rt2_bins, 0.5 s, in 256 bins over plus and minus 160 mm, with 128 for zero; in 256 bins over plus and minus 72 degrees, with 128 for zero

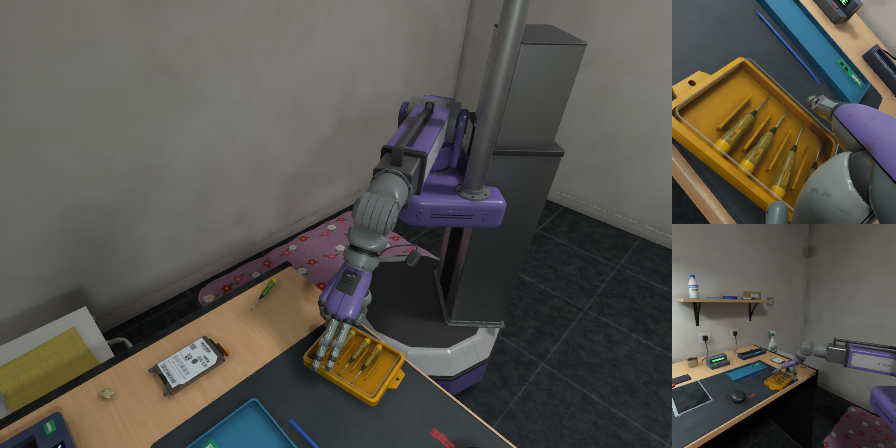R 269 609 14, -2 -4 -100, 49 87 -4, 93, tips 17 24 104, 27 141 92, 5 150 96, -9 31 78, -19 32 70. Camera 282 1109 625, 3 -81 -58, -100 -4 1

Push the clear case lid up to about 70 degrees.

0 140 128 126 128 128 131 0 128 128 128 128 128 128 128 128 128 128 128 128 128 128 128
